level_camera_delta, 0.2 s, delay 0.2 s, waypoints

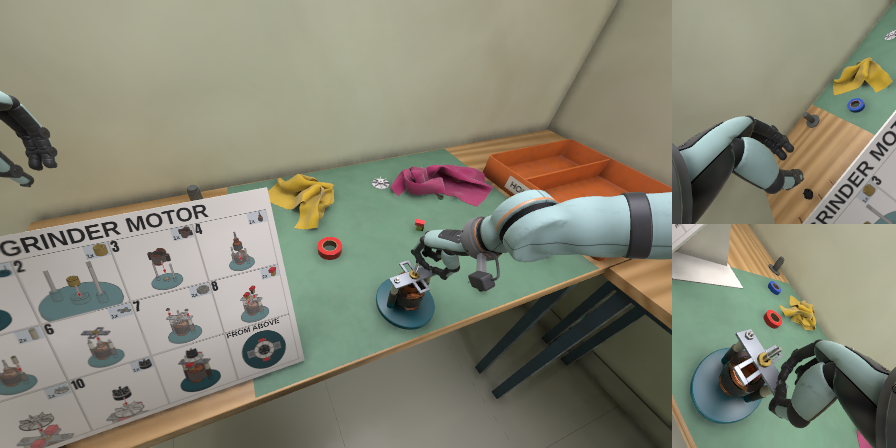R 181 416 320, 0 100 -1, -60 1 80, 0, tips 13 29 89, 18 45 91, 6 37 53. L -344 180 277, 0 100 0, 22 0 -98, 23, tips 13 -22 104, 20 -57 105, 5 -57 106. Base. Camera 507, 1 69 73, 100 -2 0

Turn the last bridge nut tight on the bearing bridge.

R502500499501593499500t502506497i500493497m500500500 L500500500500500500499i500500500m500500500 B500500500
